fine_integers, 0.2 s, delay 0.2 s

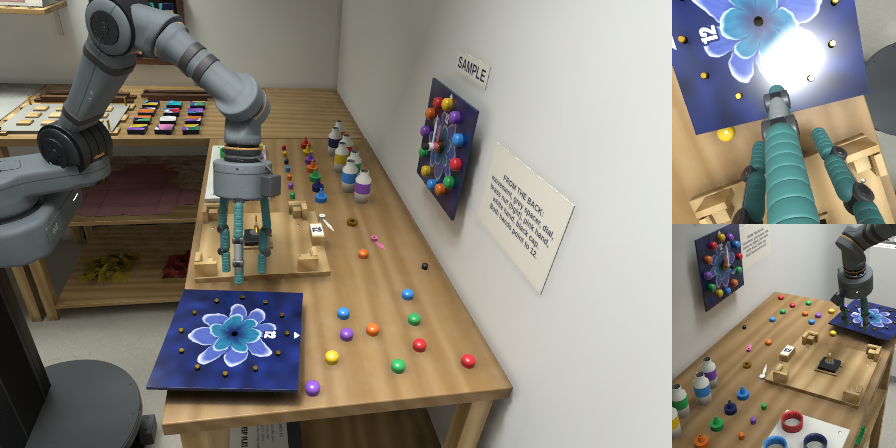R 528 -195 68, -4 -30 -95, -93 -34 15, 60. Camera 551 -884 591, 18 83 -52, 98 -17 6
52772,-19478,6770,23619,-16113,1948,6046

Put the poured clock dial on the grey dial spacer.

52875,-19639,6428,23612,-16072,1955,6046
